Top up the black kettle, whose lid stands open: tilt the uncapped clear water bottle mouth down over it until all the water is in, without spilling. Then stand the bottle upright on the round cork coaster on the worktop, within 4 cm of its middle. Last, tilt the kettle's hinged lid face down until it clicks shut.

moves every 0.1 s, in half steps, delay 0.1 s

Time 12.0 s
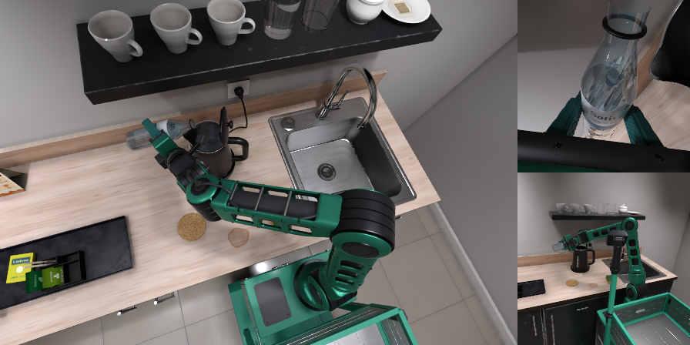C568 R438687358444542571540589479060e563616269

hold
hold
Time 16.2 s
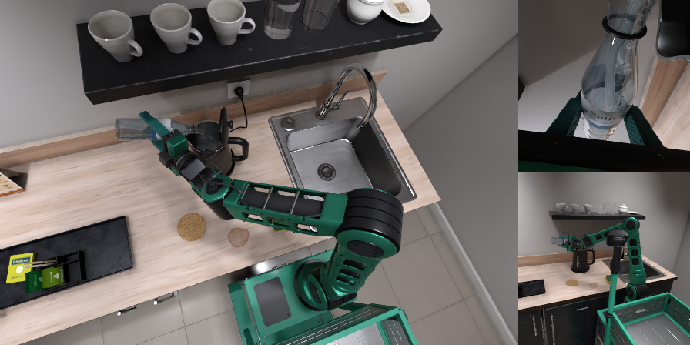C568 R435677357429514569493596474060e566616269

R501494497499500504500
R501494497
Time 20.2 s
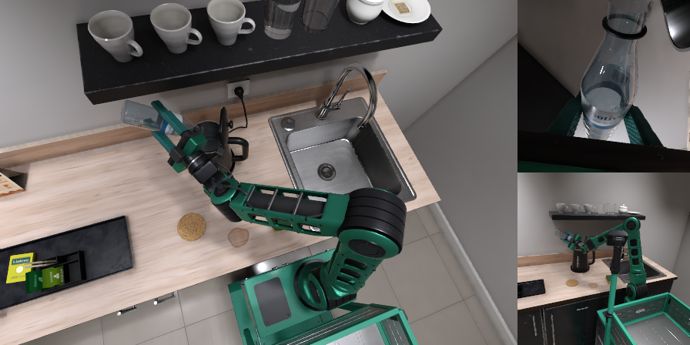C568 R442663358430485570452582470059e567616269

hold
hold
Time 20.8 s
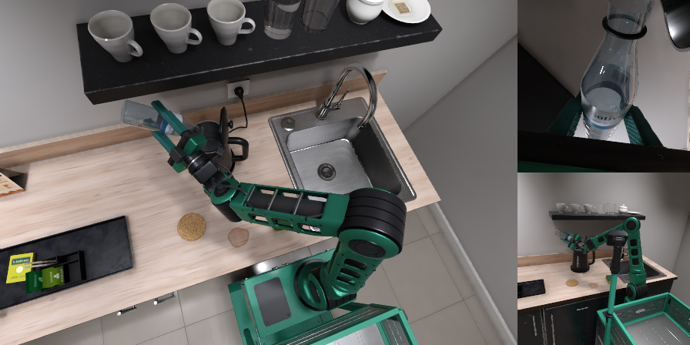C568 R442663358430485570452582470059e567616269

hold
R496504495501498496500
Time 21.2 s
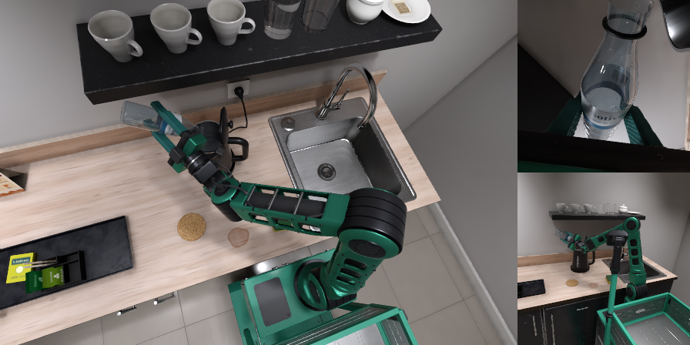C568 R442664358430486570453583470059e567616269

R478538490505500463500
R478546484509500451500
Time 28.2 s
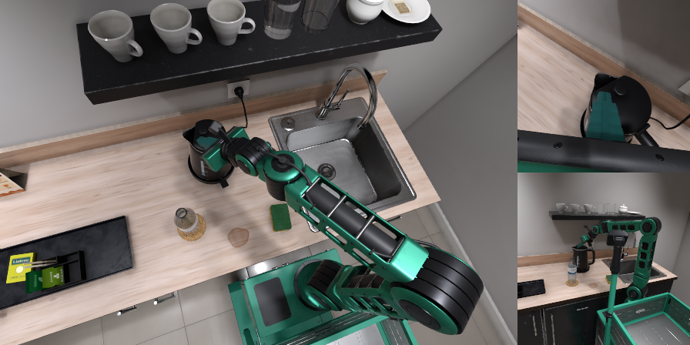C568 R475685348447569549567500574000e587611242

R499514496
R497512499
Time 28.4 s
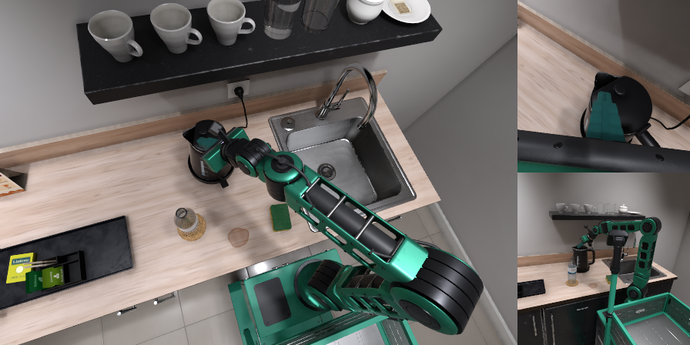C568 R475686348446569549567500574000e587611242

hold
hold
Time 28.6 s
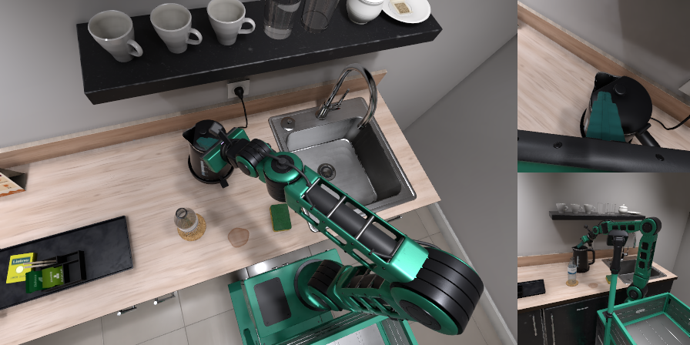C568 R475686348446569549567500574000e587611242

R501502496
R504490492497500499540
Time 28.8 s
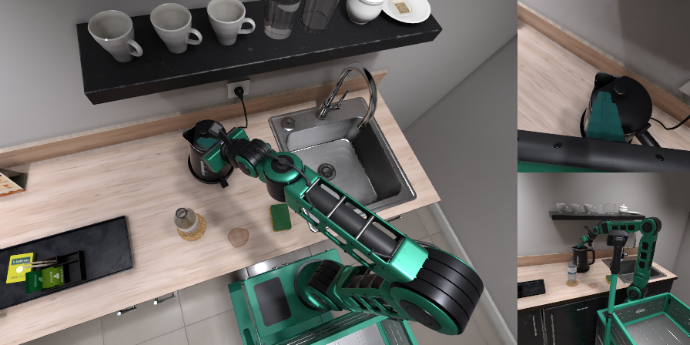C568 R475686348446569549567500574000e587611242

R515466482497500499540
R527440474500500500540
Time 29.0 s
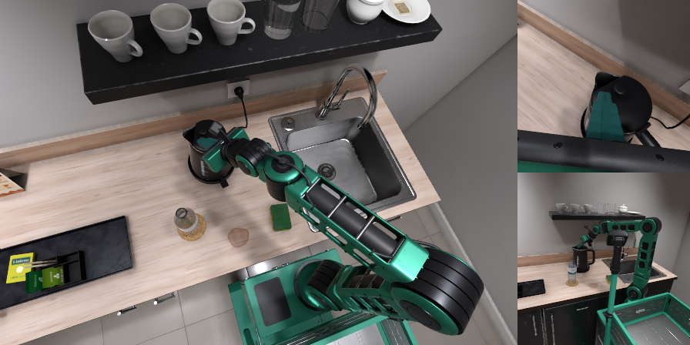C568 R476685348447569548567500574000e587611242

R542428461500500500540
R550430452500500500540
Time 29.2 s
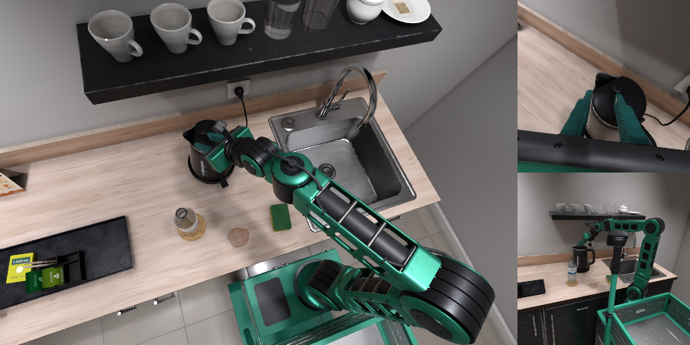C568 R479678345447569548567500574048e591611238

R555438448500500500540
R551452452500500500540e534506481
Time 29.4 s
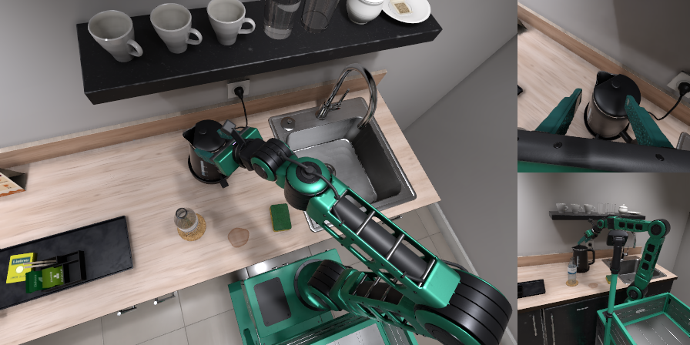C568 R484671339447569548567500574088e597612233

R537468465499500498540e520504496
R524480475
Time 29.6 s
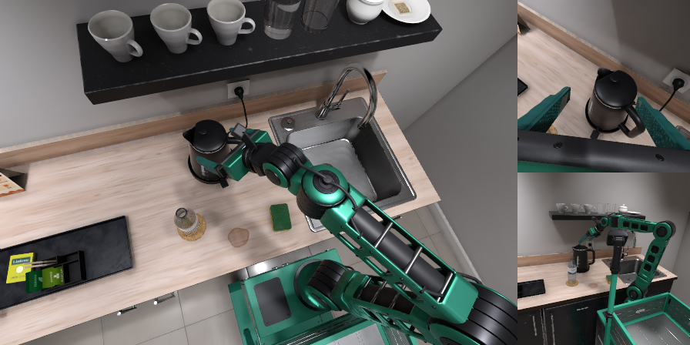C568 R490667335447569548567500574127e603613228

R511490488
hold
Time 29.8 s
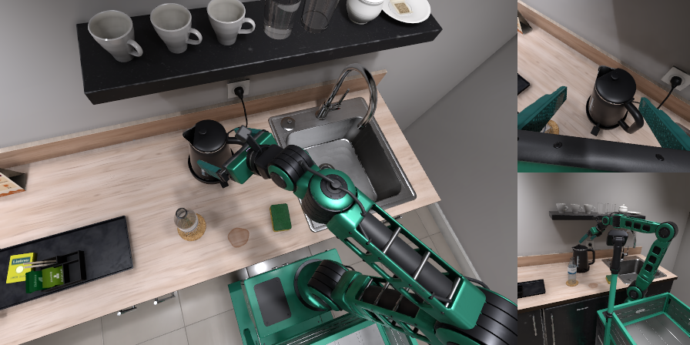C568 R491665333447570548567500574128e606614227

hold
hold
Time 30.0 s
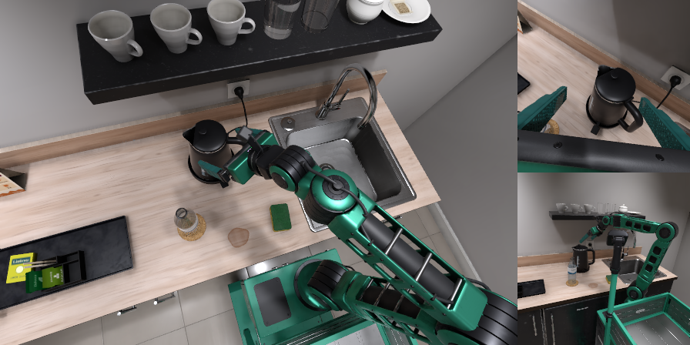C568 R492665333447570548567500574128e606614226

hold
hold
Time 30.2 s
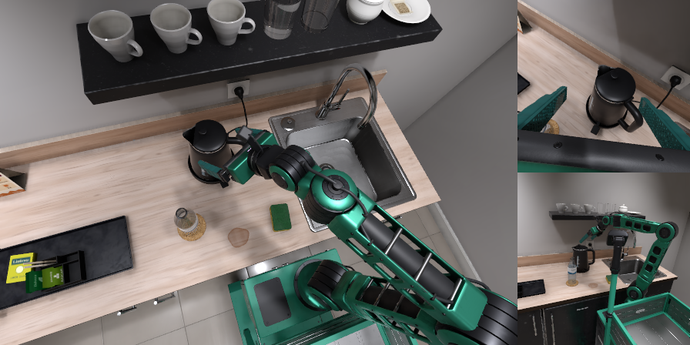C568 R492665333447570548567500574128e606614226

hold
hold
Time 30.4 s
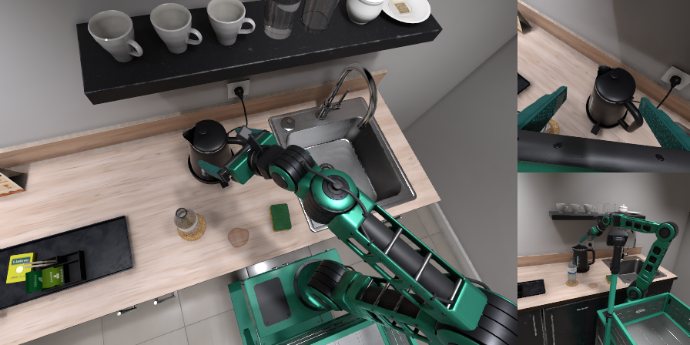C568 R492665333447570548567500574128e606614226

hold
hold
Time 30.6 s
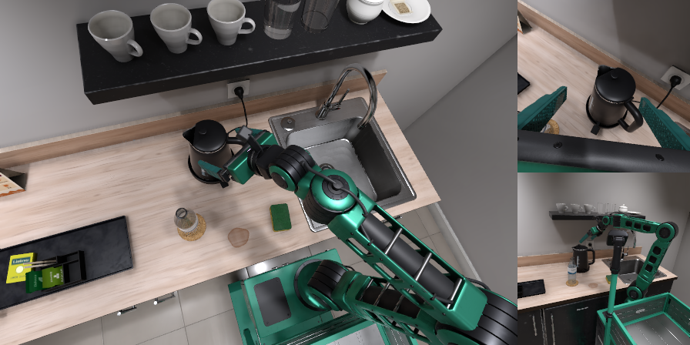C568 R492665333447570548567500574128e606614226

hold
hold
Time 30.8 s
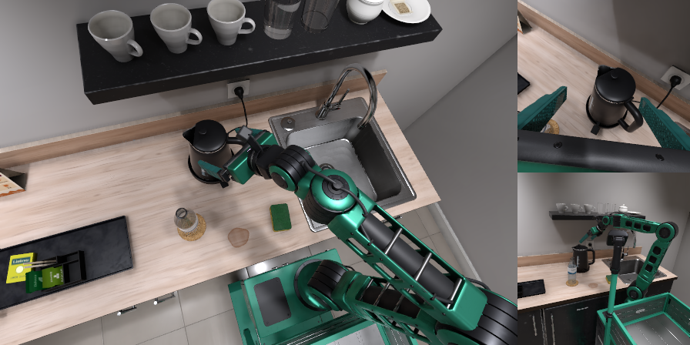C568 R492665333447570548567500574128e606614226

hold
hold
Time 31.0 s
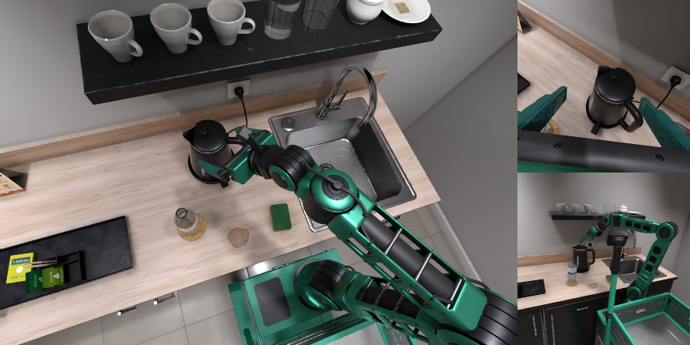C568 R492665333447570548567500574128e606614226

hold
hold
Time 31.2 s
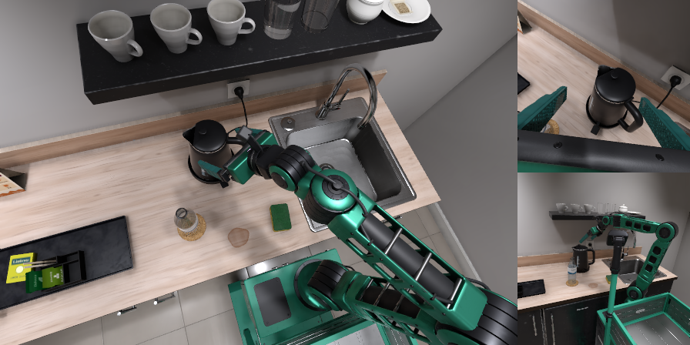C568 R492665333447570548567500574128e606614226

hold
hold
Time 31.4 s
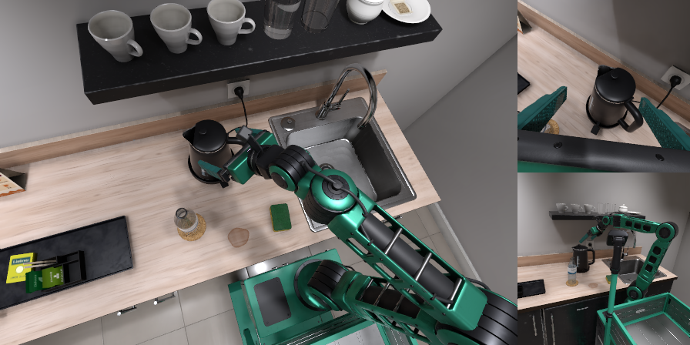C568 R492665333447570548567500574128e606614226

done
